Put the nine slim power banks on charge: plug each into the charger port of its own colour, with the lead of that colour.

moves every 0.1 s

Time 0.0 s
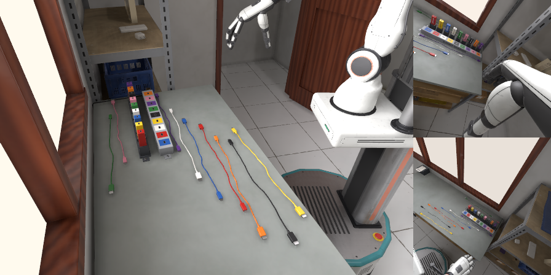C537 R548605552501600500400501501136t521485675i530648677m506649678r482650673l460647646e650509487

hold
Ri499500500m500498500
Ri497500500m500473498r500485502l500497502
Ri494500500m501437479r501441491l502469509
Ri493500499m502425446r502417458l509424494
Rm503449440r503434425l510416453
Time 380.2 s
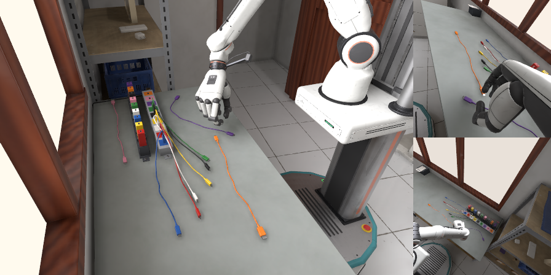C537 R517650473524597491457502410012t524543654i525591656m509562605r486557594l470555584e575510494

R484493511502482499500
R485492511502482500500
R485492511502483500500
R485492511502483500500
R485493512502483499500
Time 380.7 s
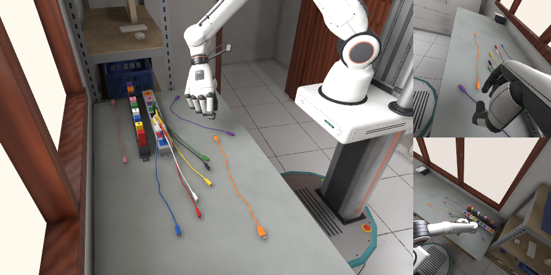C537 R508647480525597502489505401012t524543654i525591656m509562605r486557594l470555584e567516494

R485495512503483499500
R485497511503482500500
R485498510502482500500
R486500511502483500500
R486503511502483500500
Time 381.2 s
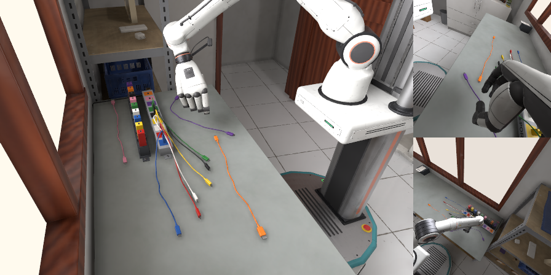C537 R500645487523596514522509403012t524543654i525591656m509562605r486557594l470555584e558526493

R486504511503482499500
R485504511503482499500
R485504511503483500500
R486504511502483501500
R486504511502482500500
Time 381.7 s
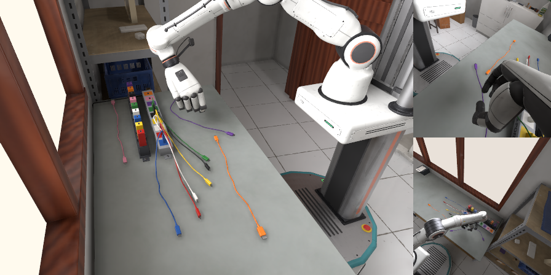C537 R491648494517595524553512416012t524543654i525591656m509562605r486557594l470555584e550538491

R486504512503482500500
R485504511503483500500
R486503511503482501500
R486504511503482501500
R486503512503482500500
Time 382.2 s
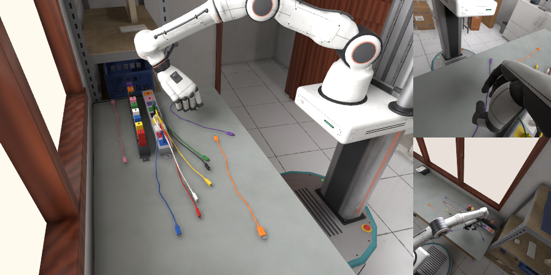C537 R482650501507594532578515439012t524543654i525591656m509562605r486557594l470555584e544549488

R486504512503483500500
R486504511503483500500
R486504511502483500500
R487503511502483500500
R491502508502488501500
